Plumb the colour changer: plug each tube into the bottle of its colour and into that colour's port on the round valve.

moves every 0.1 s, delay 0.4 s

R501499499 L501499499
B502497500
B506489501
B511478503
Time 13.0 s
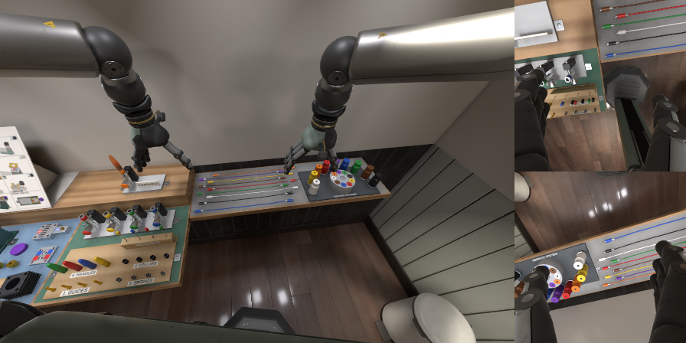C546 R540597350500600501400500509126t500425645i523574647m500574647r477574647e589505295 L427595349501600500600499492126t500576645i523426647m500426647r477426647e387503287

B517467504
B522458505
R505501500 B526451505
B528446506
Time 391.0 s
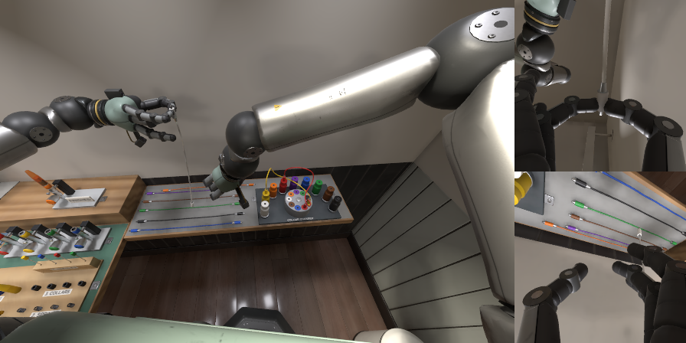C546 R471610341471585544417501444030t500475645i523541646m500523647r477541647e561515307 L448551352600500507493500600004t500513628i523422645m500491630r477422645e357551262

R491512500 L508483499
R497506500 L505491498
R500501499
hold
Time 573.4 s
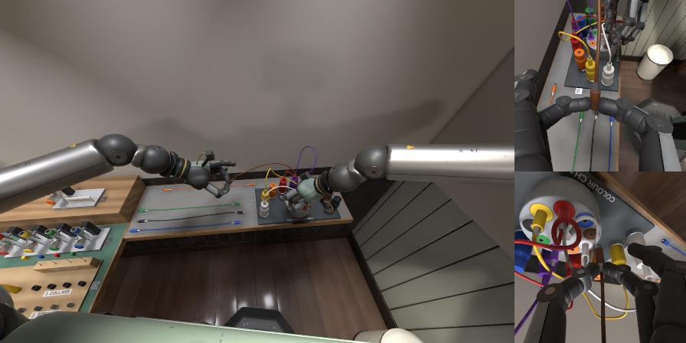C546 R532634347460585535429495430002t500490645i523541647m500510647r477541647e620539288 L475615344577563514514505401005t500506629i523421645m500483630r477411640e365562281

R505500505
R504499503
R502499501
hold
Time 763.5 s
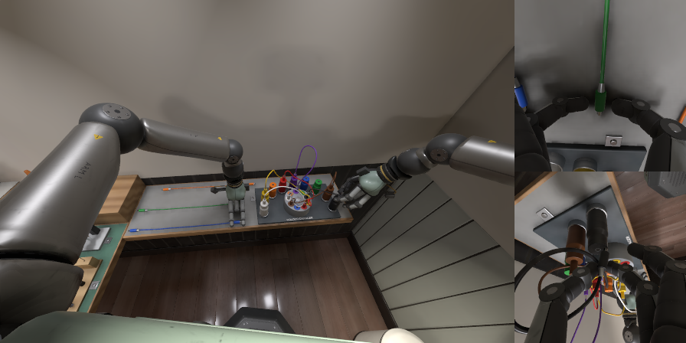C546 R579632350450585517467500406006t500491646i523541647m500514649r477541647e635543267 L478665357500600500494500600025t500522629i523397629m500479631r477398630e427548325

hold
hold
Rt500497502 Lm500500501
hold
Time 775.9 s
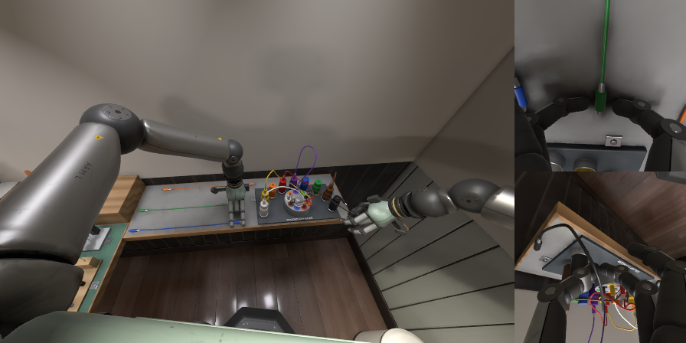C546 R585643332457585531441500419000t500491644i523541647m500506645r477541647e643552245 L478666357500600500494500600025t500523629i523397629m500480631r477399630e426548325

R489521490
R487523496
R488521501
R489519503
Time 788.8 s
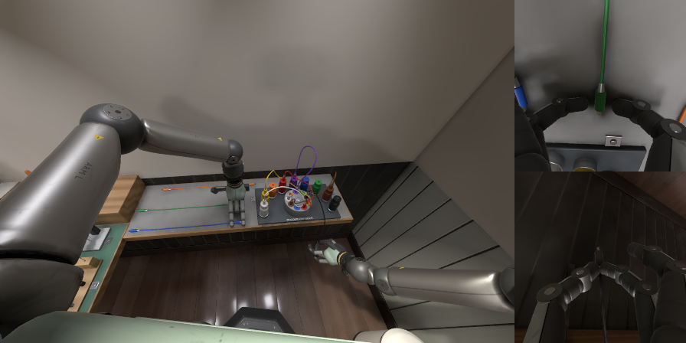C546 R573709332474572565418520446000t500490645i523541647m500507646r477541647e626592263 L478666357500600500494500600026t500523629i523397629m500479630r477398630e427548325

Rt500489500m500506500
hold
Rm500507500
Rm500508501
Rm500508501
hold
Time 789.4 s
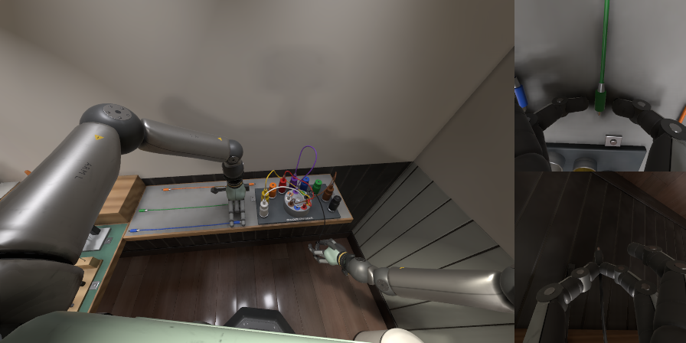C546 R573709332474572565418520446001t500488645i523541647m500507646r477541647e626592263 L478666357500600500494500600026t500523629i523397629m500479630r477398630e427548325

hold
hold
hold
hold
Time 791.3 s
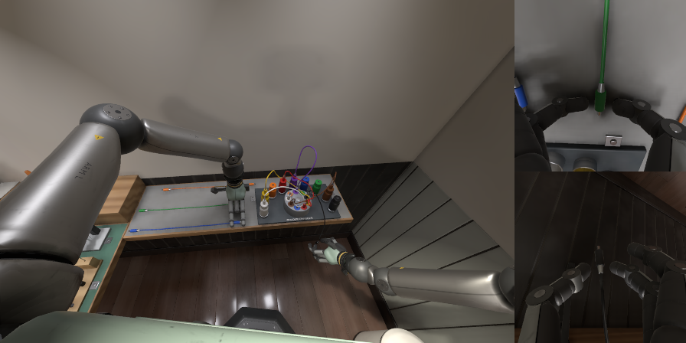C546 R572709332473571566418519446023t500479645i523541647m500520647r477541647e626593263 L478666357500600500494500600026t500523629i523397629m500479630r477398630e427548325

hold
Rm500497499
hold
hold
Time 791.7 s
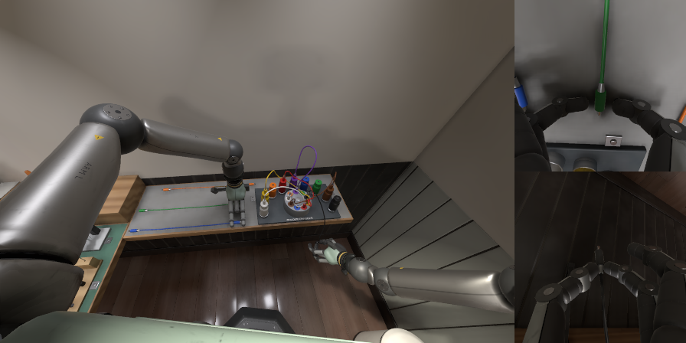C546 R572709332473571566418519446003t500489645i523541647m500510646r477541647e626593263 L478666357500600500494500600026t500523629i523397629m500479630r477398630e427548325

hold
Rt500489500m500507500
hold
Rm500507500
Rm500509501
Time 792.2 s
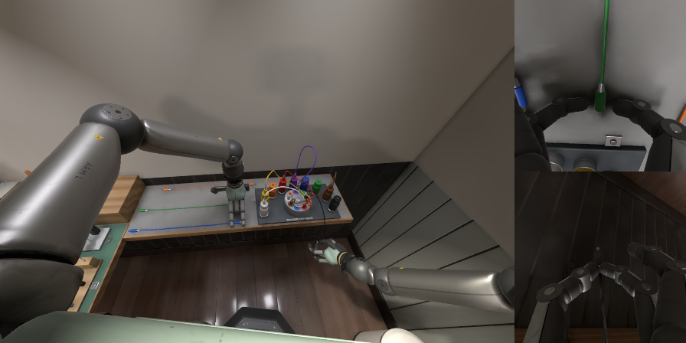C546 R572709332473571566418519446000t500490645i523541647m500507646r477541647e626593263 L478666357500600500494500600026t500523629i523397629m500479630r477398630e427548325

hold
hold
hold
hold
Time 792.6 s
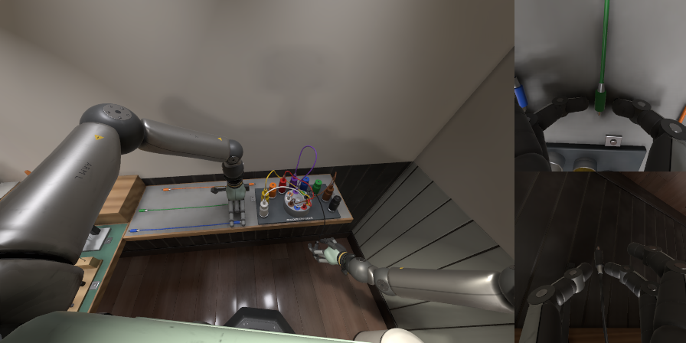C546 R572709332473571566418519446015t500480645i523541647m500514646r477541647e626593263 L478666357500600500494500600026t500523629i523397629m500479630r477398630e427548325

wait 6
R499499500501501500500
hold
hold
hold
Rt500509500m500494501
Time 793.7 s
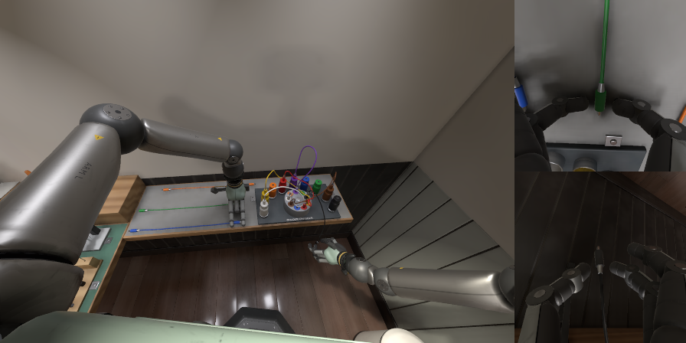C546 R572709332473571566418519446023t500479645i523541647m500520646r477541647e626593263 L478666357500600500494500600026t500523629i523397629m500479630r477398630e427548325

Rt500511500
Rt500510500m500493500
Rm500491499
Rm500492498
hold
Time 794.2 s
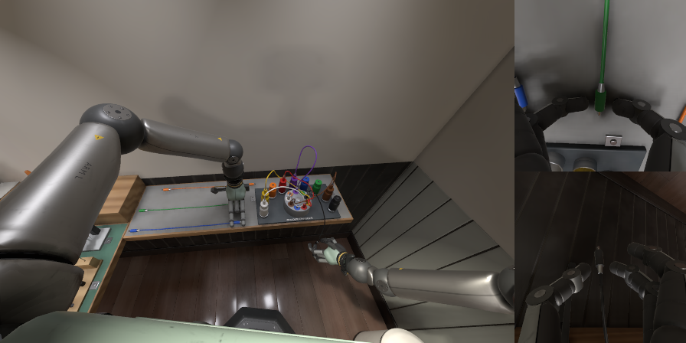C546 R572709332474570566417519447021t500480645i523541647m500519647r477541647e626593263 L478666357500600500494500600026t500523629i523397629m500479630r477398630e427548325

hold
hold
hold
Rt500489500m500507500
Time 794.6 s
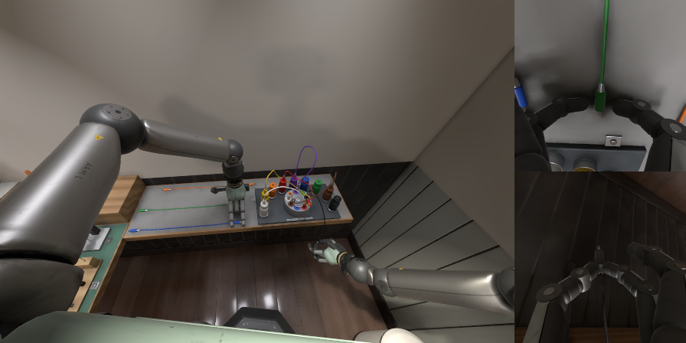C546 R572709332474570566417519447002t500489645i523541647m500509646r477541647e626593263 L478666357500600500494500600026t500523629i523397629m500479630r477398630e427548325

hold
Rm500508501
Rm500508501
hold
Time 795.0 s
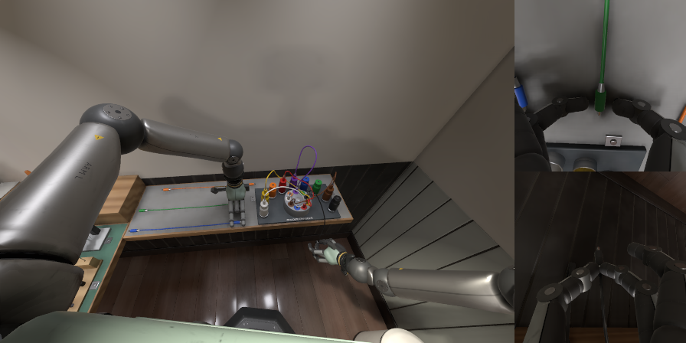C546 R572709332474570566417519447000t500490645i523541647m500507645r477541647e626593263 L478666357500600500494500600026t500523629i523397629m500479630r477398630e427548325

hold
hold
Rm500501500
hold
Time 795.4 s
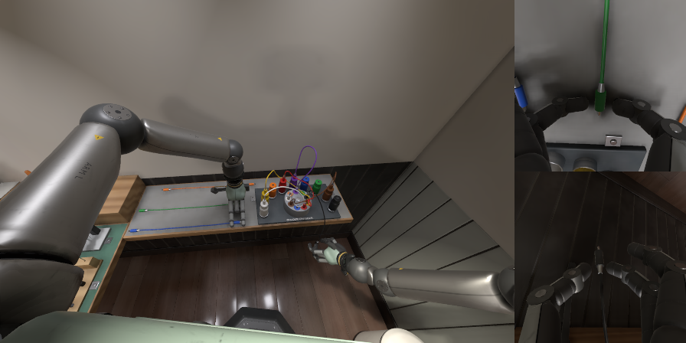C546 R572709332474570566417519447019t500480645i523541647m500516646r477541647e626593263 L478666357500600500494500600026t500523629i523397629m500479630r477398630e427548325

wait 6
Rt500511500m500494500
hold
Rt500510500m500493500
Rm500493500
Rm500492499
hold
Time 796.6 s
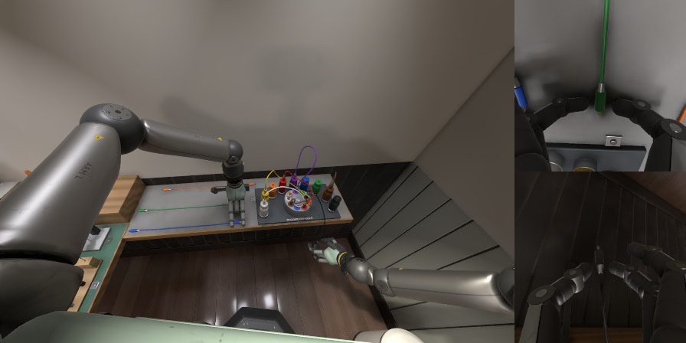C546 R572709332474570566417519447016t500483645i523541647m500517647r477541647e626593263 L478666357500600500494500600026t500523629i523397629m500479630r477398630e427548325

hold
hold
hold
Rt500489500m500506500
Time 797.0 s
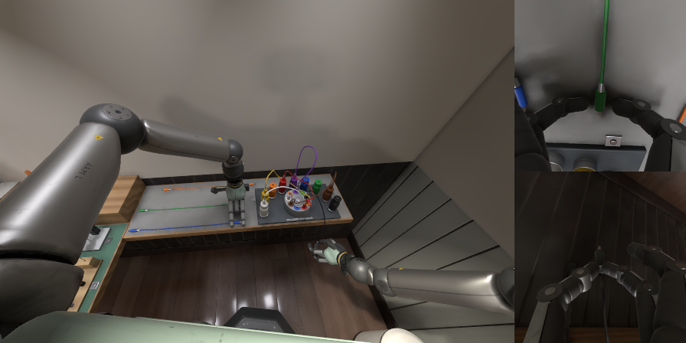C546 R572709332474570566417519447001t500490645i523541647m500509646r477541647e626593263 L478666357500600500494500600026t500523629i523397629m500479630r477398630e427548325

hold
Rt500490500m500507500
Rm500508501
Rm500508501
hold
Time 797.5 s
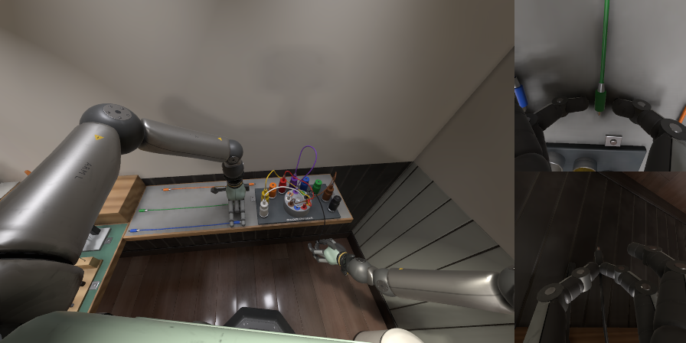C546 R572709332474570566417519447001t500489645i523541647m500507646r477541647e626593263 L478666357500600500494500600026t500523629i523397629m500479630r477398630e427548325

hold
Rm500501500
hold
hold
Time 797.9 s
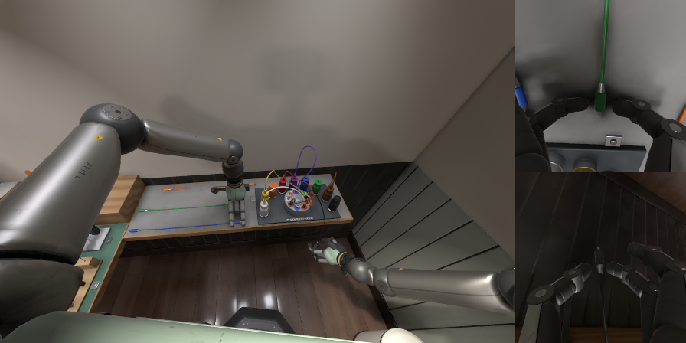C546 R572709332474570566417519447020t500479645i523541647m500517646r477541647e626593263 L478666357500600500494500600026t500523629i523397629m500479630r477398630e427548325

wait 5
Rt500512500m500493501
hold
Rm500493500
Rm500491498
hold
hold
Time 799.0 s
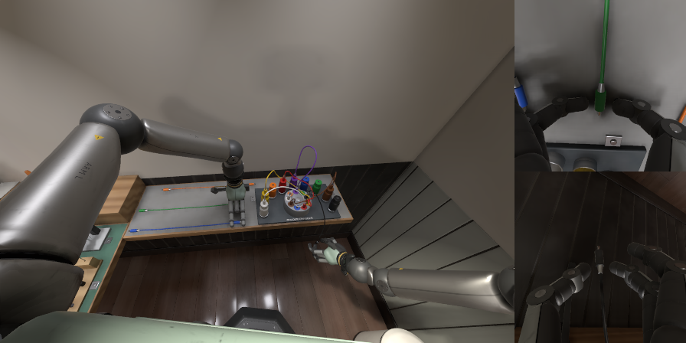C546 R572709332474570566417519447023t500479645i523541647m500519647r477541647e626593263 L478666357500600500494500600026t500523629i523397629m500479630r477398630e427548325

hold
hold
hold
Rt500490500m500507500
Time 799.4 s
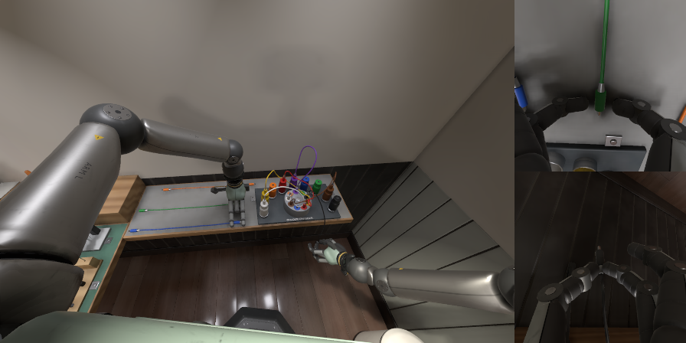C546 R572709332474570566417519447001t500490645i523541647m500509646r477541647e626593263 L478666357500600500494500600026t500523629i523397629m500479630r477398630e427548325

hold
Rt500490499m500507500
Rt500494500m500508501
hold
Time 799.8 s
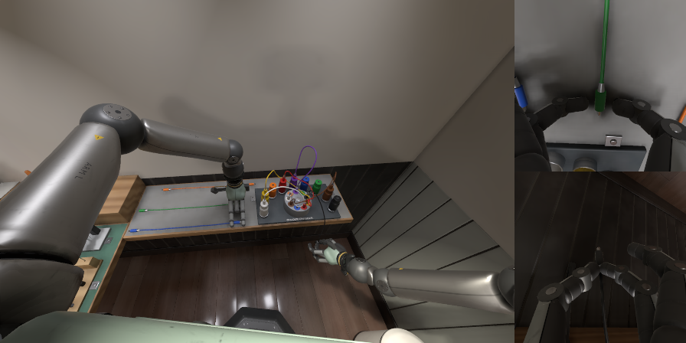C546 R572709332474570566417519447000t500490645i523541647m500507646r477541647e626593263 L478666357500600500494500600026t500523629i523397629m500479630r477398630e427548325

Rt500498500
hold
hold
hold
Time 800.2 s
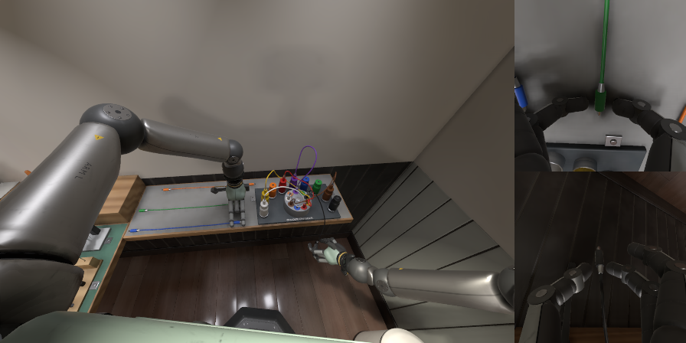C546 R572709332474570566417519447018t500480645i523541647m500516646r477541647e626593263 L478666357500600500494500600026t500523629i523397629m500479630r477398630e427548325

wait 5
Rt500507500m500493500
Rt500511500
Rt500511500m500493500
Rt500507500m500492499
Rm500493499
hold
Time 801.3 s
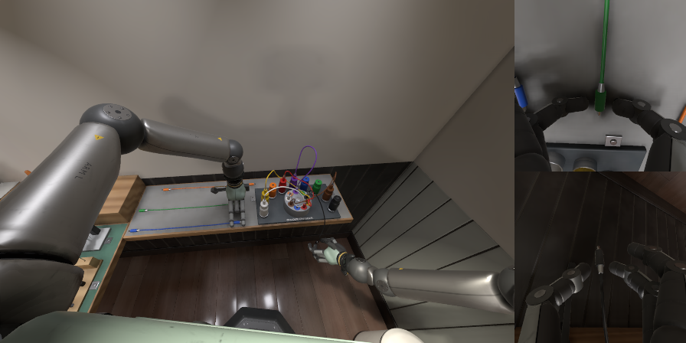C546 R572709332474570566417519447022t500479645i523541647m500519647r477541647e626593263 L478666357500600500494500600026t500523629i523397629m500479630r477398630e427548325

hold
hold
hold
Rt500489500m500506500
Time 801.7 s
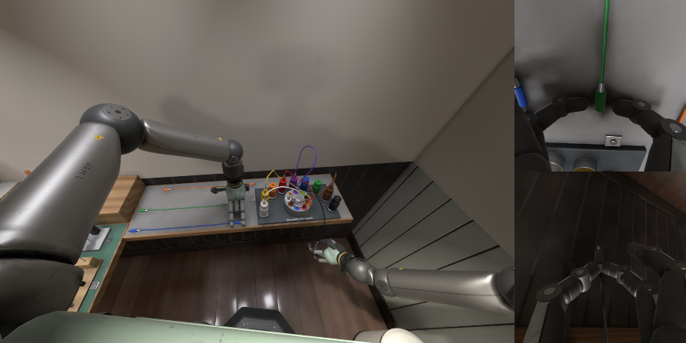C546 R572709332474570566417519447001t500489645i523541647m500509646r477541647e626593263 L478666357500600500494500600026t500523629i523397629m500479630r477398630e427548325

hold
Rm500507500
Rm500508501
Rm500508501
hold
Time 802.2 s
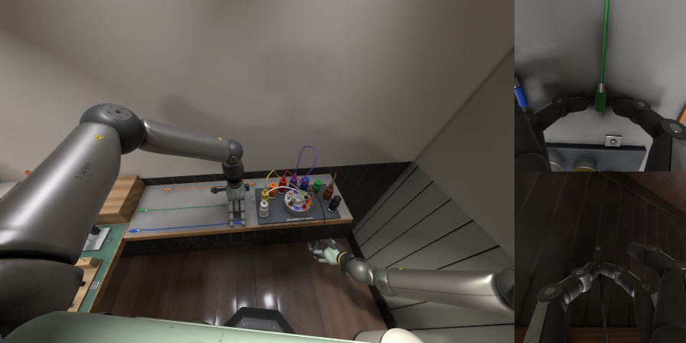C546 R572709332474570566417519447001t500488645i523541647m500507646r477541647e626593263 L478666357500600500494500600026t500523629i523397629m500479630r477398630e427548325

hold
hold
hold
hold
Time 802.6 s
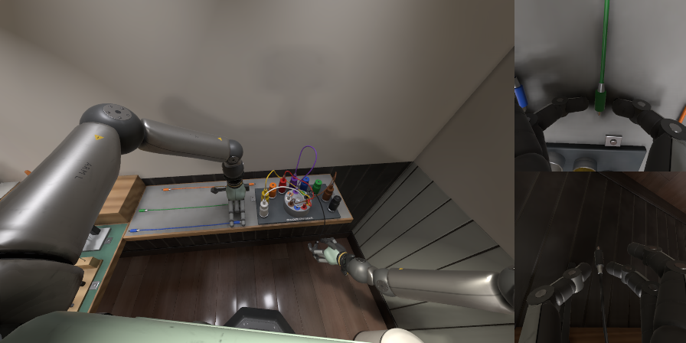C546 R572709332474570566417519447019t500479645i523541647m500516646r477541647e626593263 L478666357500600500494500600026t500523629i523397629m500479630r477398630e427548325

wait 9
Rt500511500m500493500
hold
Rm500493500
Rm500492499
Rm500493499
hold
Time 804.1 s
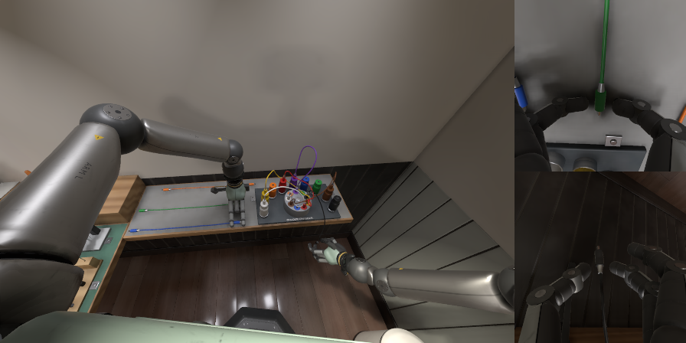C546 R572709332474570566417519447020t500480645i523541647m500519647r477541647e626593263 L478666357500600500494500600026t500523629i523397629m500479630r477398630e427548325

Rt500501500m500497499
hold
hold
Rt500489500m500507500
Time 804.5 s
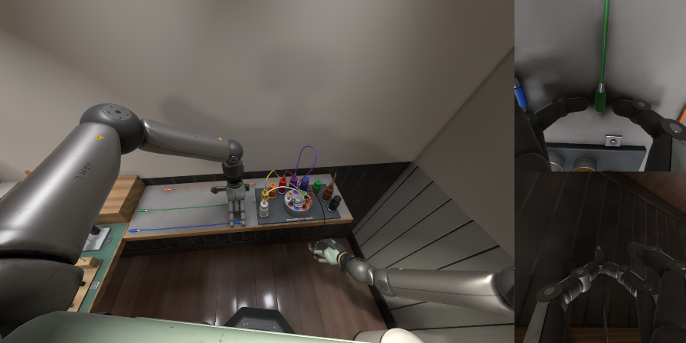C546 R572709332474570566417519447002t500489645i523541647m500509646r477541647e626593263 L478666357500600500494500600026t500523629i523397629m500479630r477398630e427548325

hold
Rm500507501
Rm500508501
Rm500507501
hold
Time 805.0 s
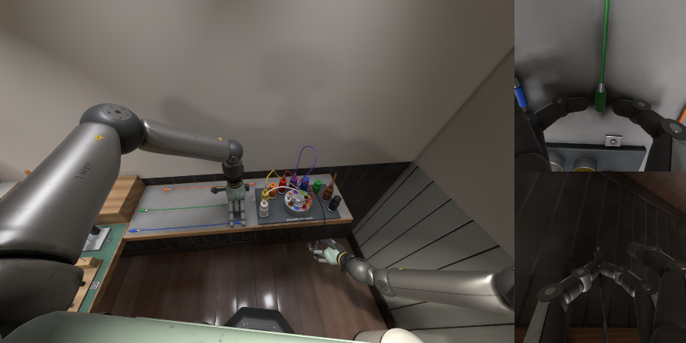C546 R572709332474570566417519447001t500488645i523541647m500508646r477541647e626593263 L478666357500600500494500600026t500523629i523397629m500479630r477398630e427548325

hold
hold
hold
R499499501
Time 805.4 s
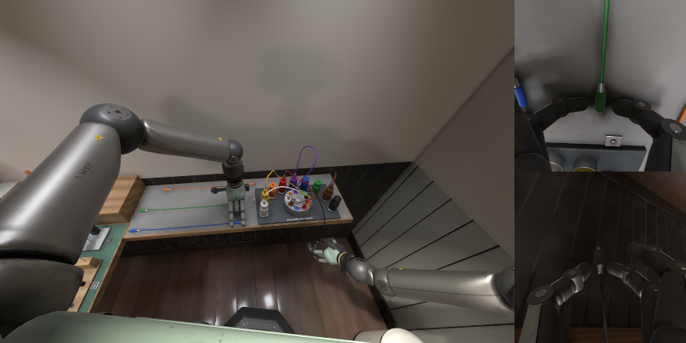C546 R572709332474570566417519447019t500480645i523541647m500516646r477541647e626593263 L478666357500600500494500600026t500523629i523397629m500479630r477398630e427548325

R498500502500499500500
R498500502
hold
hold
hold
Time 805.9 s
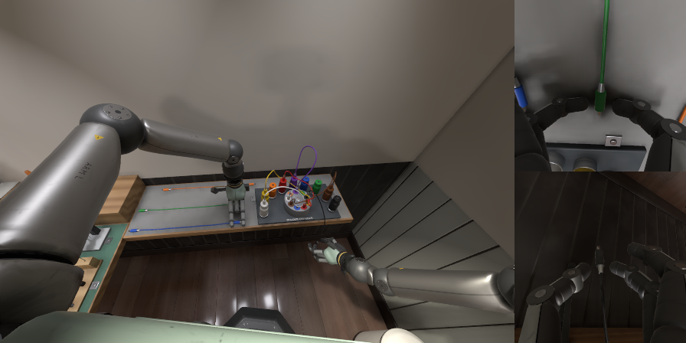C546 R572709333473570566417519447023t500479645i523541647m500520647r477541647e626593263 L478666357500600500494500600026t500523629i523397629m500479630r477398630e427548325

Rt500511500m500493500
hold
Rm500493500
Rm500492499
Rm500493499
Rm500494499
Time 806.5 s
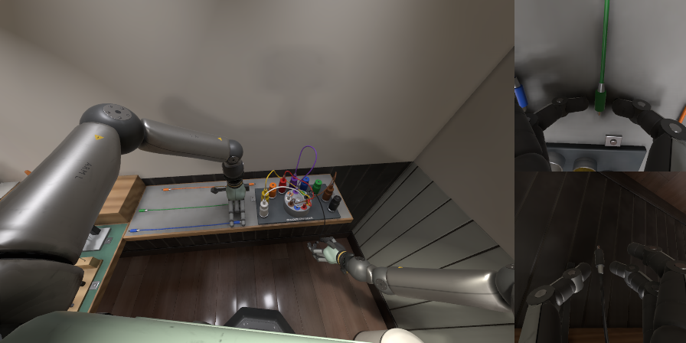C546 R572709333473570566418519446020t500480645i523541647m500519647r477541647e625593263 L478666357500600500494500600026t500523629i523397629m500479630r477398630e427548325

Rt500503499m500491497
Rt500505498m500489495
Rt500506497m500488494
Rt500508496m500488494
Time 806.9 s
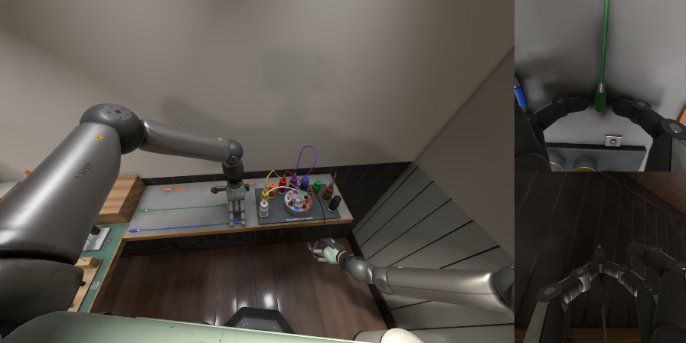C546 R572709333473570566418519446004t500489645i523541647m500510647r477541647e626593263 L478666357500600500494500600026t500523629i523397629m500479630r477398630e427548325

Rt500509496
Rt500511496
Rt500491500m500506499
Rt500491499
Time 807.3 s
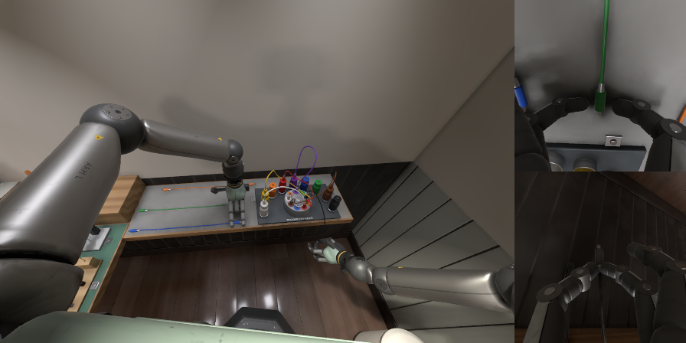C546 R572709333473570566418519446001t500489645i523541647m500508646r477541647e626593263 L478666357500600500494500600026t500523629i523397629m500479630r477398630e427548325

Rt500493497m500506499
Rt500491499m500507500
Rt500496501m500506502
Rt500498502
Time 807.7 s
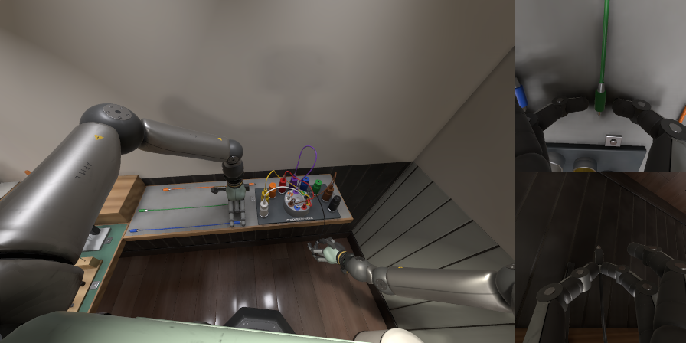C546 R572709333473570566418519446002t500489645i523541647m500509646r477541647e626593263 L478666357500600500494500600026t500523629i523397629m500479630r477398630e427548325

Rt500501501m500502501
hold
hold
hold
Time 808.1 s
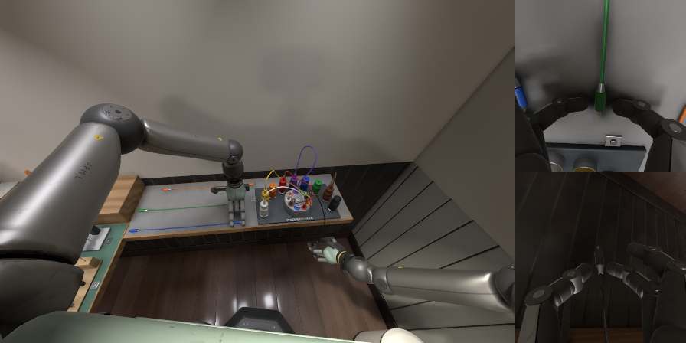C546 R572709333473570566418519446017t500480643i523541647m500515645r477541647e626593263 L478666357500600500494500600026t500523629i523397629m500479630r477398630e427548325

R499498500
R498498501
hold
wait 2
Rt500510500m500494500
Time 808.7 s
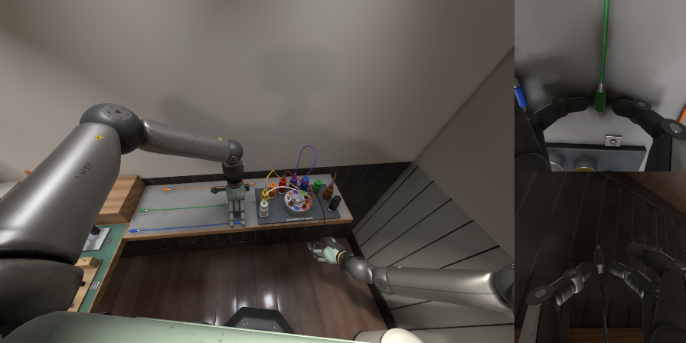C546 R572709333473570566418519446020t500480645i523541647m500518646r477541647e626593263 L478666357500600500494500600026t500523629i523397629m500479630r477398630e427548325

hold
Rm500493500
Rm500492499
Rm500493499
Rt500503500m500492498
Rt500504500m500491498
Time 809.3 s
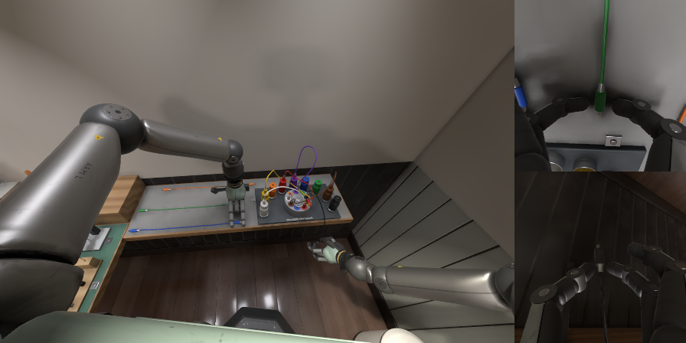C546 R572709334473570566418519446011t500486645i523541647m500515646r477541647e625593264 L478666357500600500494500600026t500523629i523397629m500479630r477398630e427548325

Rt500506499m500491497
Rt500508498m500490496
Rt500510497m500488495
Rt500511495
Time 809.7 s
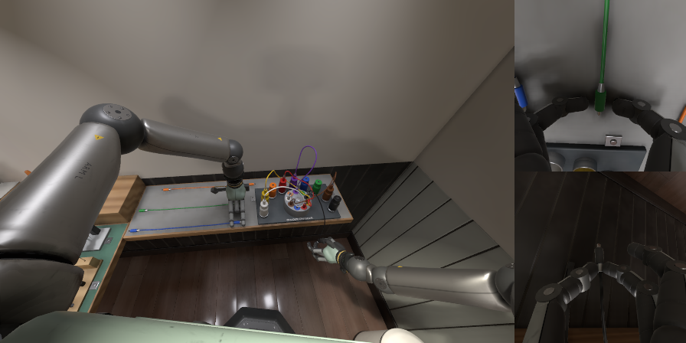C546 R572709334473570566418519446004t500488645i523541647m500510647r477541647e625593264 L478666357500600500494500600026t500523629i523397629m500479630r477398630e427548325

hold
hold
hold
hold
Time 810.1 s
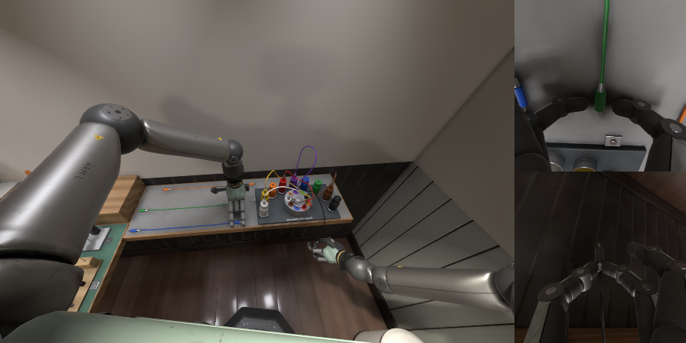C546 R572709334473570566418519446002t500489646i523541647m500509647r477541647e625593264 L478666357500600500494500600026t500523629i523397629m500479630r477398630e427548325

hold
R501492491499499500500
R503485482498498500500
R505479475498496500500
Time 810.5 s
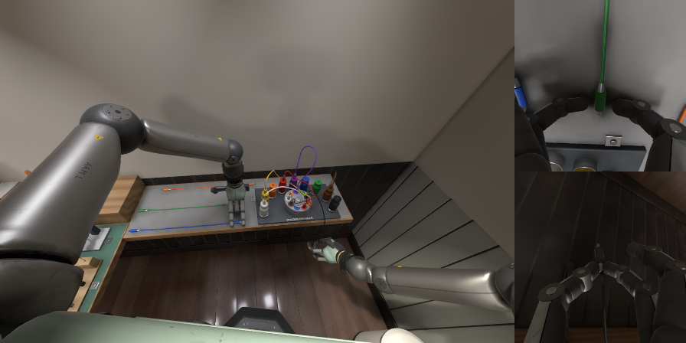C546 R572709334473570566418519446001t500491645i523541647m500510647r477541647e625593264 L478666357500600500494500600026t500523629i523397629m500479630r477398630e427548325

R506474472498495500500
R506467474497495500500
R505461479497495500500
R504454486497494500500
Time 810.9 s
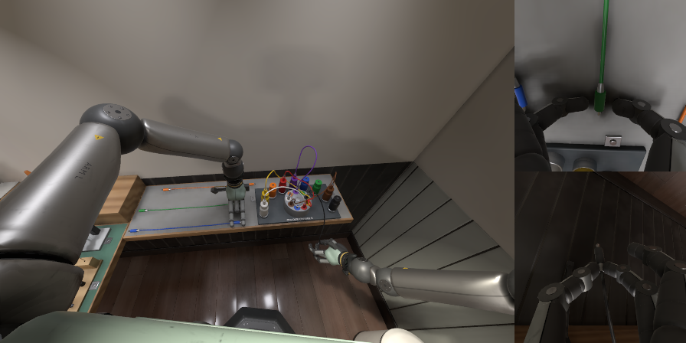C546 R573706330472571564419518445001t500491645i523541647m500510647r477541647e628590261 L478666357500600500494500600026t500523629i523397629m500479630r477398630e427548324

R504450492496494500500
R503448496496494501500
R503447497496494501500
R504448497496494500500
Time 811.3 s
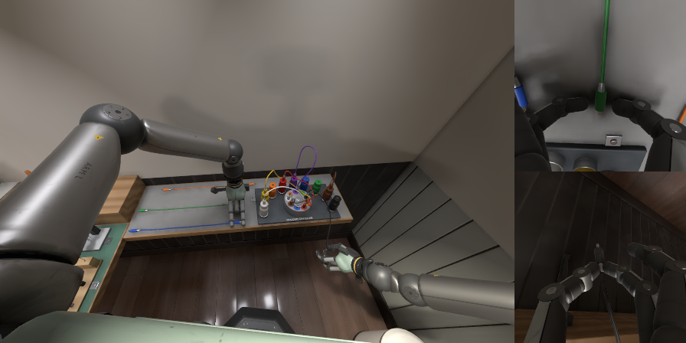C546 R575692319468574559423516438001t500491645i523541647m500510647r477541647e637578251 L478666357500600500494500600026t500523629i523397629m500479630r477398630e426548325

R504448498496494500500
R504448502496493500500
R504448506496493500500
R504450511495493501500
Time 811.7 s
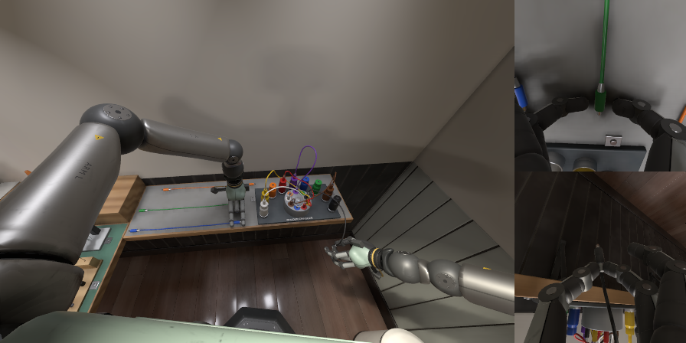C546 R577670316462577552428512431001t500491645i523541647m500510647r477541647e643563237 L478666357500600500494500600026t500523629i523397629m500479630r477398630e427548325

R505451516495493501500
R505451519495492500500
R504452521495492500500
R503452524495492500500e498491534 Le501501499
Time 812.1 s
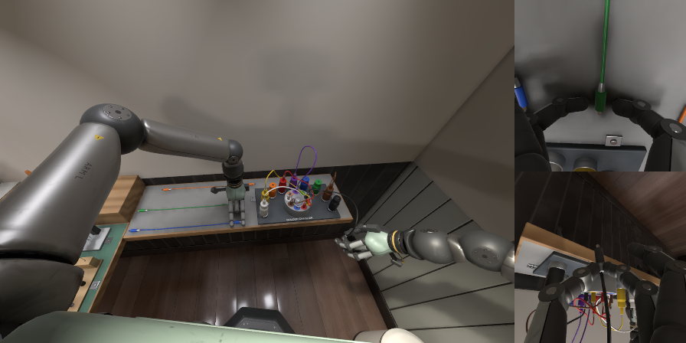C546 R579648317458580544436508424001t500491645i523541647m500510647r477541647e644556227 L478666358500600500494500600026t500523629i523397629m500479630r477398630e427548325

R502457526495493500500
R499468533495493500500
R494483539496494500500e489490553
R491496542497496500500e486490552
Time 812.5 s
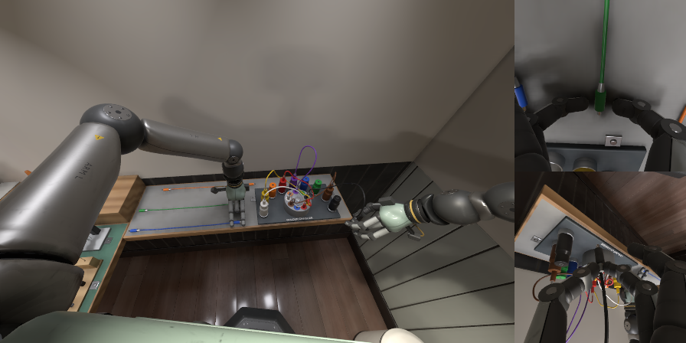C546 R582627324453582533445502417001t500491645i523541647m500510647r477541647e644553232 L478666358500600500494500600026t500523629i523397629m500479630r477398630e427548325

R491504539498497500500
R493514526499498500500
R496521513500499499500
R499522504
